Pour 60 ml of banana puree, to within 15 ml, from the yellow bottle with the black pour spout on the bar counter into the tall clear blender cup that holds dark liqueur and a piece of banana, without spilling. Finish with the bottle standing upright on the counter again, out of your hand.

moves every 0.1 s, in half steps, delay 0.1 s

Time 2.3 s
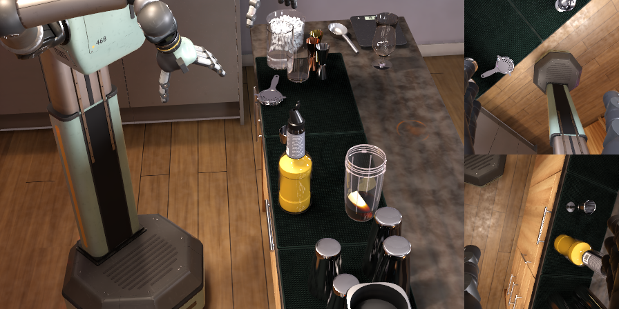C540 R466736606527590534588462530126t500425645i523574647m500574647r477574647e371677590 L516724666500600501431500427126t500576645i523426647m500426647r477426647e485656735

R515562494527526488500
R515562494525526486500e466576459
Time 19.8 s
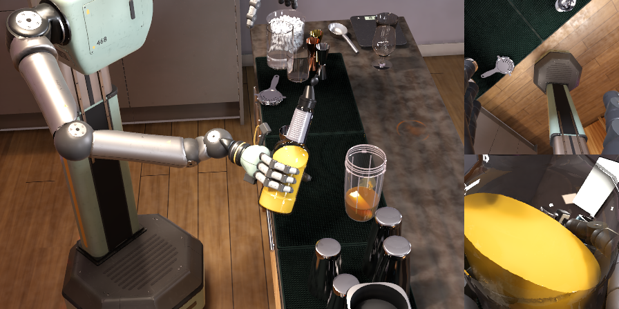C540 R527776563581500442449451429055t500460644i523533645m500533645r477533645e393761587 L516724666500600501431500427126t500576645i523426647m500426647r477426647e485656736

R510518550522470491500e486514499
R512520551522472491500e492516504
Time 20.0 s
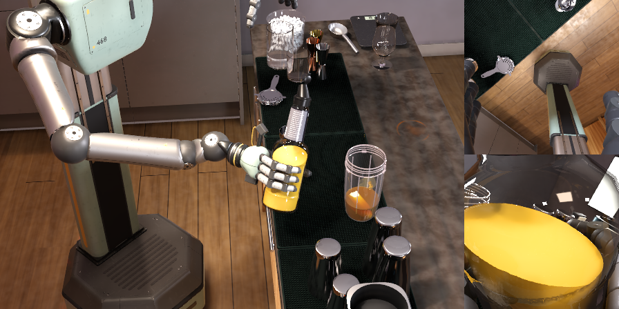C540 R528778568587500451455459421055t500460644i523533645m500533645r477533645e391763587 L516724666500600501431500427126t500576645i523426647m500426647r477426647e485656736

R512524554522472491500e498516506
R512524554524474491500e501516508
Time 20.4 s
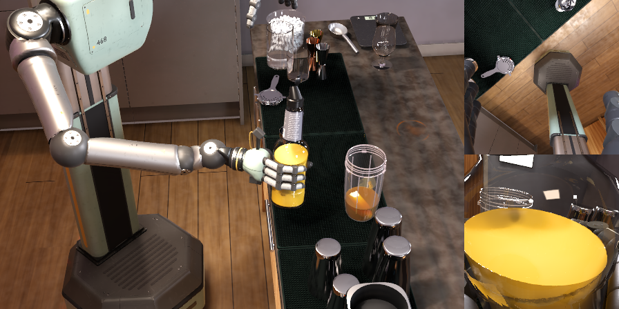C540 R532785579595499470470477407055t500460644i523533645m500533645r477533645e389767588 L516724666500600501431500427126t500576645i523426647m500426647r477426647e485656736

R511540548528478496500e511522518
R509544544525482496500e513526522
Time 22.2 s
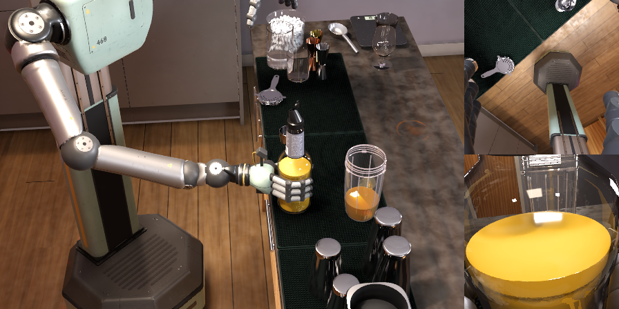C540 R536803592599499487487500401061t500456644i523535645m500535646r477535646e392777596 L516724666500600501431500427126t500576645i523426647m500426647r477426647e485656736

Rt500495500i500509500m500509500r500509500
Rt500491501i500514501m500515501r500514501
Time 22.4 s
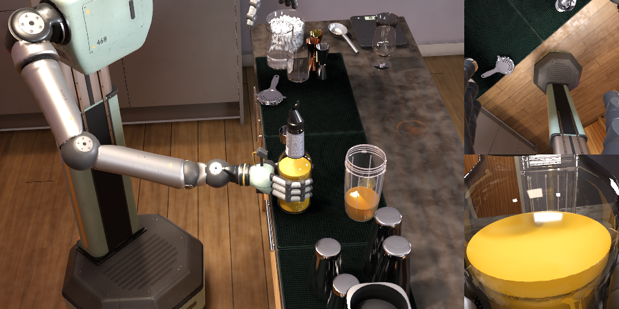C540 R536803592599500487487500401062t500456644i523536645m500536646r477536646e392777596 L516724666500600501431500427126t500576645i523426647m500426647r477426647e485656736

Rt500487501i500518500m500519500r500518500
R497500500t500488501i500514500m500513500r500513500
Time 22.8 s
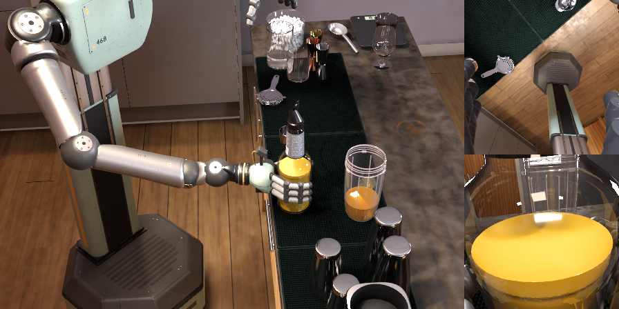C540 R536803593599500487487500401094t500443645i523555646m500555646r477555646e392777596 L516724667500600501431500427126t500576645i523426647m500426647r477426647e485656736

Rt500489500i500509500m500509500r500509500
hold
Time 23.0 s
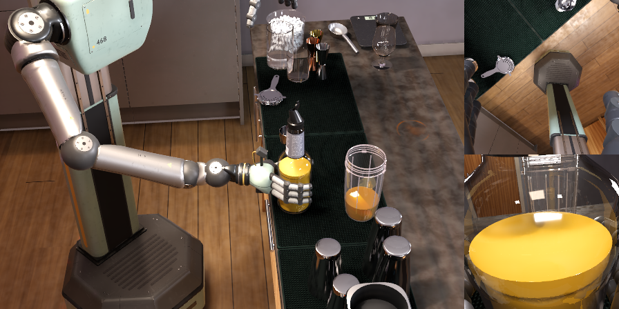C540 R536803592599500487487500401105t500437645i523560646m500560646r477560646e392777596 L516724666500600501431500427126t500576645i523426647m500426647r477426647e485656735

Rt500497500i500504500
Rt500501500
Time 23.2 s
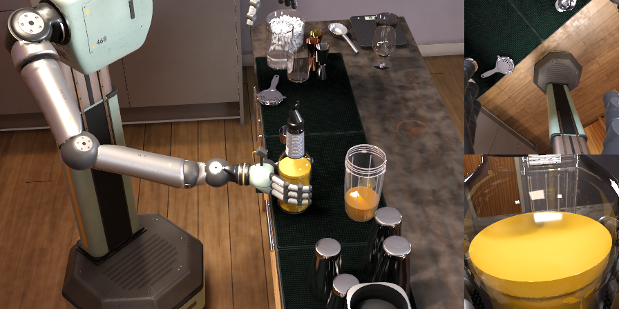C540 R536803592599500487487500401114t500432645i523564646m500564646r477564646e392777596 L516724666500600501431500427126t500576645i523426647m500426647r477426647e485656735

hold
hold
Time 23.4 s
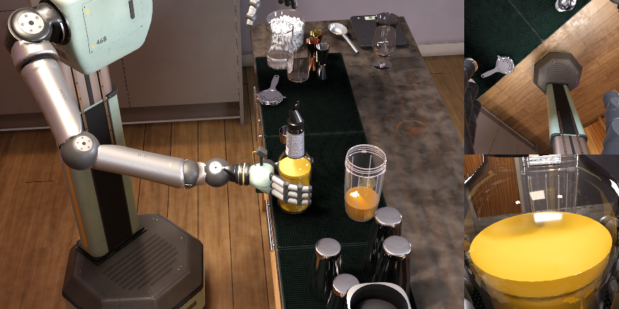C540 R536803592599500487487500401114t500433645i523565646m500565646r477564646e392777596 L516724666500600501431500427126t500576645i523426647m500426647r477426647e485656735

R489498502
R478498503
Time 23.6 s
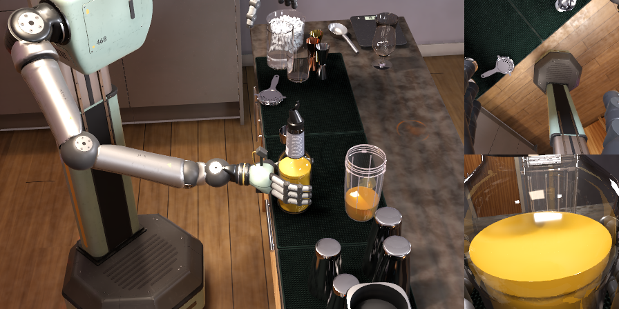C540 R536803592599500487487500401113t500434645i523565646m500565646r477564646e392777596 L516724666500600501431500427126t500576645i523426647m500426647r477426647e485656735

R458496506
R441494508
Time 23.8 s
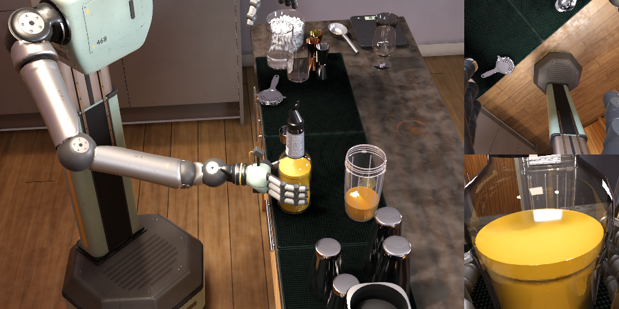C540 R534803592599500487487500401113t500434645i523565646m500565646r477564646e390777595 L516724666499600501431500427126t500576645i523426647m500426647r477426647e485656735

R426494509e442494471
R417490510
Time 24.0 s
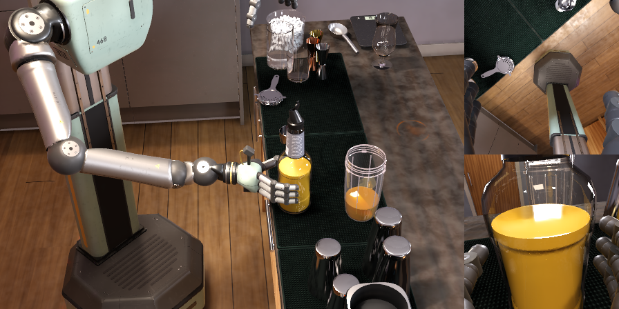C540 R526802594599500487487500401113t500434645i523565646m500565646r477564646e385778593 L516724666499600501431500427126t500576645i523426647m500426647r477426647e485656736

R417488510
R419484512
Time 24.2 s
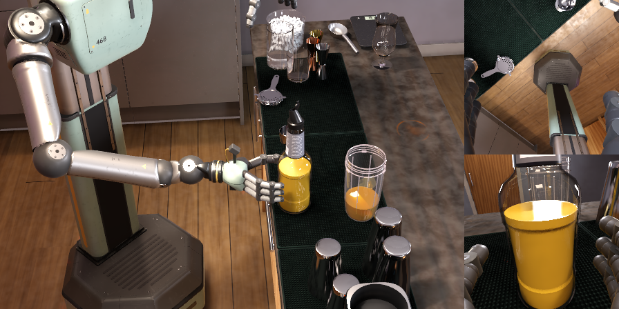C540 R516801595599500487487500401113t500434645i523565646m500565646r477564646e377777589 L516724666500600501431500427126t500576645i523426647m500426647r477426647e485656736

R427480510
R440478507e452482481
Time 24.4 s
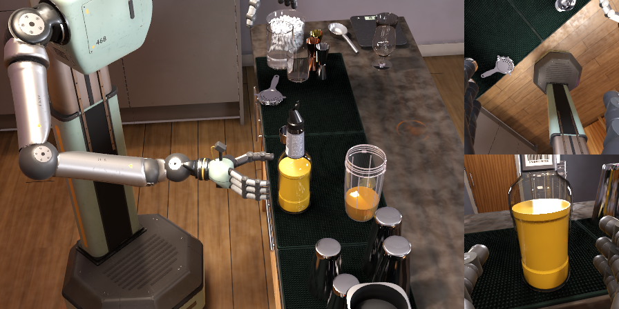C540 R508800596599500487487500401113t500434645i523565646m500565646r477565646e368776587 L516724666500600501431500427126t500576645i523426647m500426647r477426647e485656735

R458482506
R476486505
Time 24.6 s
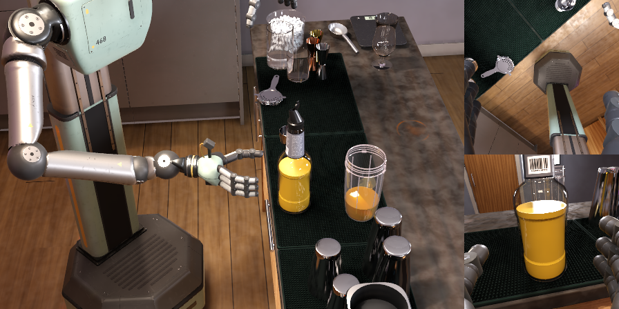C540 R502798596599500487487500401113t500434645i523565646m500565646r477565646e362774585 L516724666500600501431500427126t500576645i523426647m500426647r477426647e485656735

R489494504
R496496502
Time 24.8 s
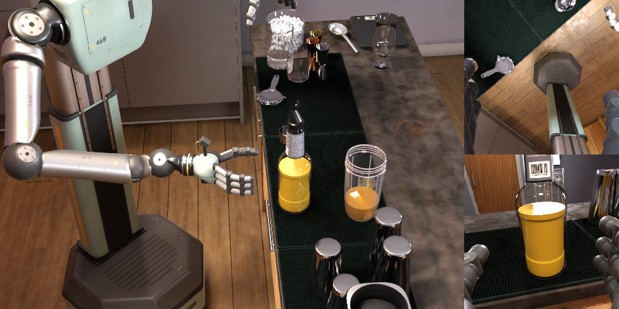C540 R500797597599500487487500401113t500434645i523565646m500565646r477565646e360773584 L516724666500600501431500427126t500576645i523426647m500426647r477426647e485656735

hold
hold
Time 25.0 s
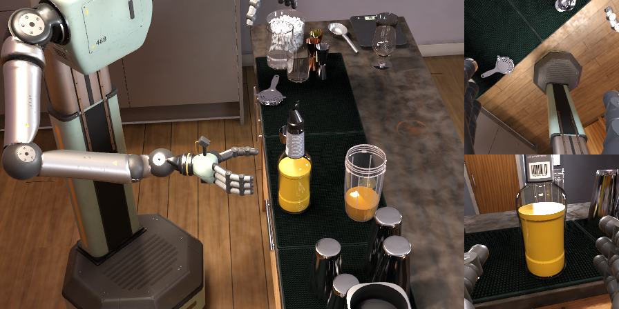C540 R500797597599500487487500401113t500434645i523565646m500565646r477565646e360773584 L516724666500600501431500427126t500576645i523426647m500426647r477426647e485656735

hold
hold
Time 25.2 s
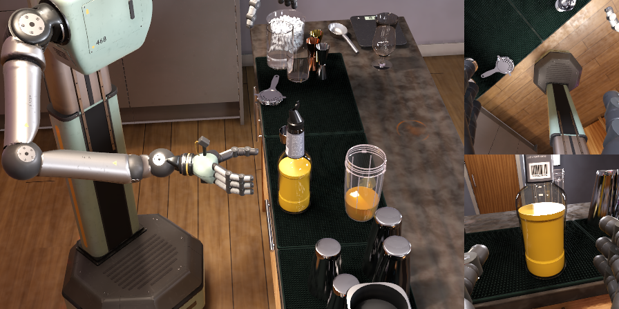C540 R500797597599500487487500401113t500434645i523565646m500565646r477565646e360773584 L516724666500600501431500427126t500576645i523426647m500426647r477426647e485656735

R502500501
hold
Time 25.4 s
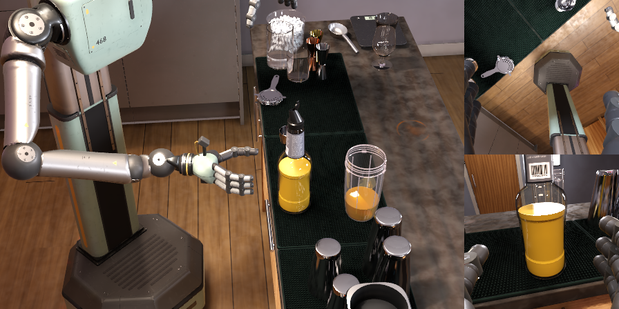C540 R500797597599500487487500401113t500434645i523565646m500565646r477565646e360773584 L516724666500600501431500427126t500576645i523426647m500426647r477426647e485656735

hold
hold
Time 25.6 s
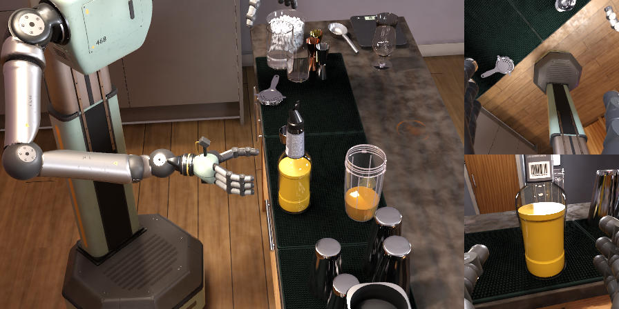C540 R500797597599500487487500401113t500434645i523565646m500565646r477565646e360773584 L516724666500600501431500427126t500576645i523426647m500426647r477426647e485656735

hold
hold
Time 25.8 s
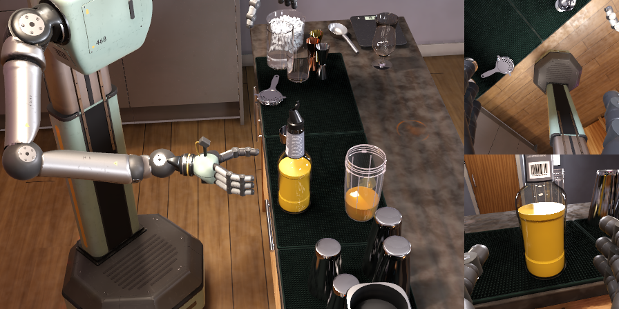C540 R500797597599500487487500401113t500434645i523565646m500565646r477565646e360773584 L516724666500600501431500427126t500576645i523426647m500426647r477426647e485656735

hold
hold
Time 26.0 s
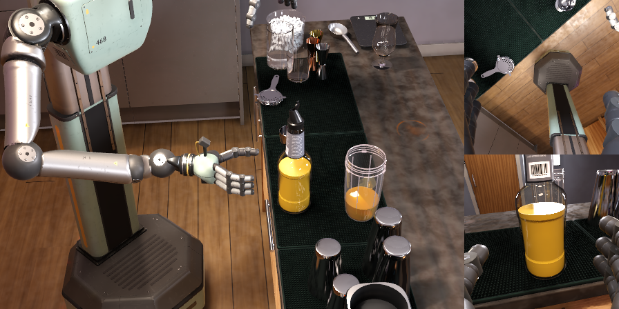C540 R500797597599500487487500401113t500434645i523565646m500565646r477565646e360773584 L516724666500600501431500427126t500576645i523426647m500426647r477426647e485656735

hold
hold
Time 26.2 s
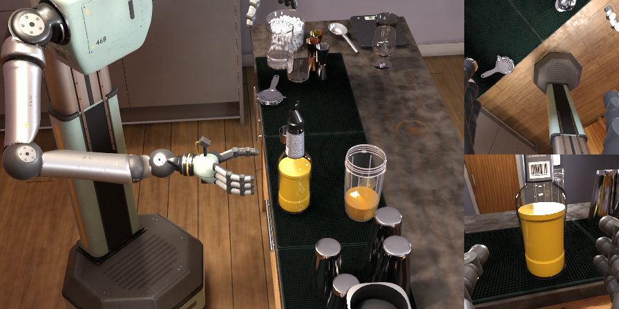C540 R500797597599500487487500401113t500434645i523565646m500565646r477565646e360773584 L516724666500600501431500427126t500576645i523426647m500426647r477426647e485656735

hold
hold
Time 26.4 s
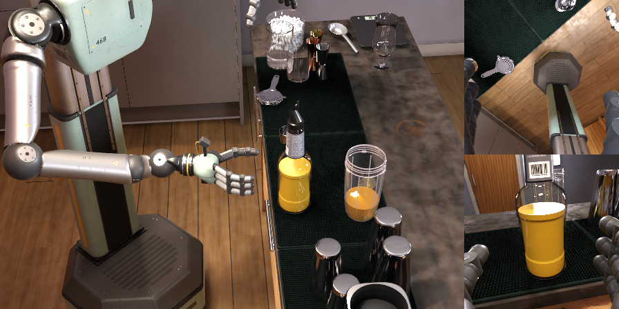C540 R500797597599500487487500401113t500434645i523565646m500565646r477565646e360773584 L516724666500600501431500427126t500576645i523426647m500426647r477426647e485656735

hold
hold
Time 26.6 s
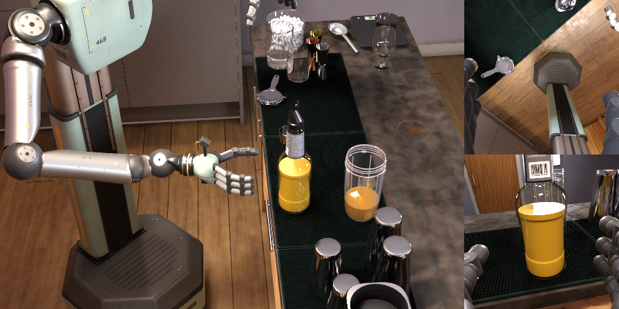C540 R500797597599500487487500401113t500434645i523565646m500565646r477565646e360773584 L516724666500600501431500427126t500576645i523426647m500426647r477426647e485656735

hold
hold
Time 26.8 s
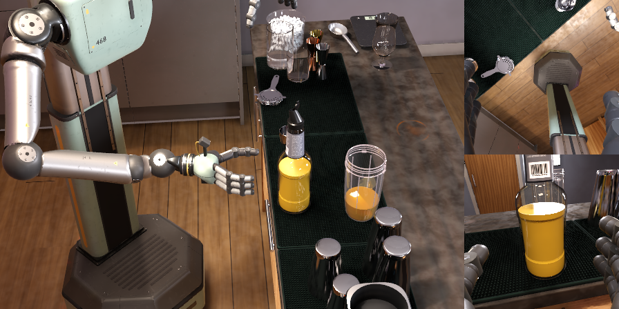C540 R500797597599500487487500401113t500434645i523565646m500565646r477565646e360773584 L516724666500600501431500427126t500576645i523426647m500426647r477426647e485656735

done
